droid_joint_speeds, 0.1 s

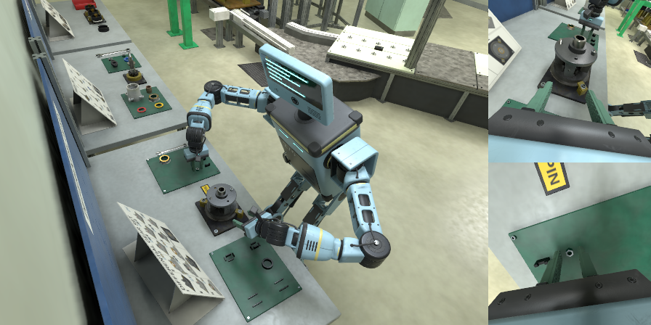R joints 112 55 -96 107 -94 82 -33, 486 -283 21, 1 1 -100, 100 -8 1, 31. L joints 99 64 -80 112 -53 44 -55, 483 155 122, 12 -85 -51, -99 -14 0, 64. Torso joints 419. Base. Camera 900 770 1134, -40 -60 -69, -86 51 5

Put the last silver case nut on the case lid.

[0.00, 0.00, 0.00, 0.00, 0.00, 0.00, 0.00, 0.72, 0.00, 0.00, 0.00, 0.00, 0.00, 0.00, 0.00, 0.42, 0.000, 0.000, 0.000, 0.00]
